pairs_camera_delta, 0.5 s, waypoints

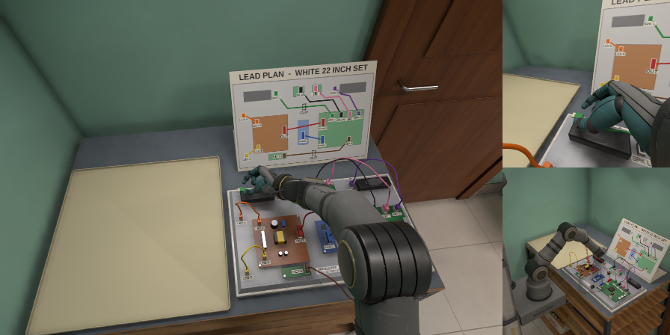R -15 53 818, -72 45 52, -7 -81 59, 12, tips 12 22 104, 13 56 105, 5 37 62. Base. Camera 1601, 0 -59 -81

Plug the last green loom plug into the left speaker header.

position x=-1 y=+6 z=+9 rotation rx=+0.3 ry=-0.6 rz=+0.2 grip=+1 thumb thumb_x=+0 thumb_y=-1 thumb_z=+0 index index_x=+0 index_y=+0 index_z=+0 middle middle_x=+0 middle_y=+0 middle_z=+0 | base forward=+0 left=+0 turn_left=+0.0
